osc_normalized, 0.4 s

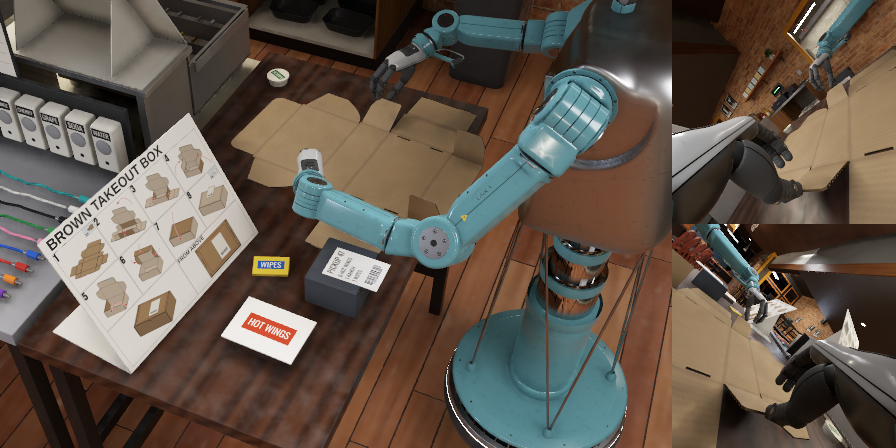R 566 -157 847, 24 43 -87, 41 77 49, 29, tips 13 22 125, 21 66 125, 4 66 125. L 570 199 846, 29 -39 -87, -50 71 -49, 29, tips 12 -22 125, 21 -66 125, 4 -66 125. Base. Camera -118 1390 2078, 33 -63 -71, -88 -48 2

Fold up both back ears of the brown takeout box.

[-0.001, -0.100, -0.001, 0.000, 0.000, 0.000, 0.70, 0.003, 0.016, -0.008, 0.000, 0.000, 0.000, 0.000, 0.000, 0.000, 0.001, 0.097, 0.002, 0.000, 0.000, 0.000, 0.70, 0.010, -0.023, -0.011, 0.000, 0.000, 0.000, 0.000, 0.000, 0.000, 0.000, 0.000, 0.000]
